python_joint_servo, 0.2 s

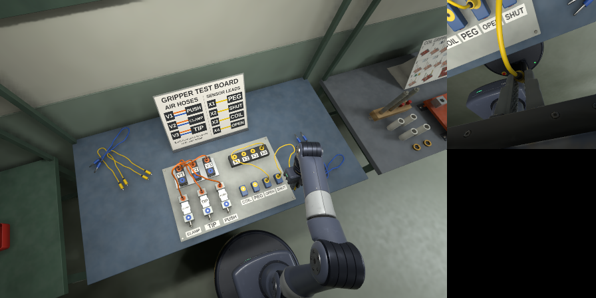R joints 25 22 81 -6 92 -19, 390 -176 201, -28 2 -96, -8 -100 0, 12. Torso joints 438. Base. Camera 298 201 1086, 35 -16 -92, -34 -94 3
arm.servo_j([0.432, 0.391, 1.408, -0.099, 1.609, -0.340])
arm.gripper.move(0.012)
torso.move(0.438)
base.move(0.000, 0.000, 0.000)

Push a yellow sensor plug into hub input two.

arm.servo_j([0.375, 0.388, 1.385, -0.005, 1.528, -0.052])
arm.gripper.move(0.000)
